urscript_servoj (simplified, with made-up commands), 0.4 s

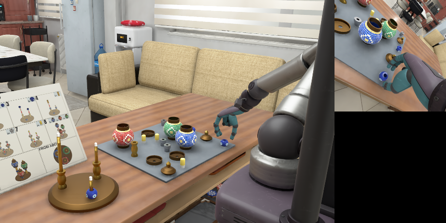R joints 97 53 56 102 -24 23 -43, 416 -349 56, 0 0 -100, 100 2 0, 42, tips 14 18 125, 24 76 126, 6 75 126, -10 40 66, -22 39 59. Torso joints 594. Base. Camera -220 772 566, 61 -73 -31, -76 -65 2
servoj([1.6899, 0.9256, 0.9846, 1.7854, -0.4228, 0.4068, -0.7421])
rq_move(143)
set_thumb([0.014, 0.018, 0.125])
set_index([0.024, 0.076, 0.126])
set_middle([0.006, 0.075, 0.126])
set_ring([-0.010, 0.040, 0.066])
set_little([-0.022, 0.039, 0.059])
set_torso([0.594])
set_base([0.000, 0.000, 0.0000])

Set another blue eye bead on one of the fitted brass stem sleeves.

servoj([1.6901, 0.9207, 0.9846, 1.7929, -0.4219, 0.4021, -0.7387])
set_thumb([0.015, 0.018, 0.125])
set_middle([0.006, 0.076, 0.126])
set_little([-0.021, 0.039, 0.059])
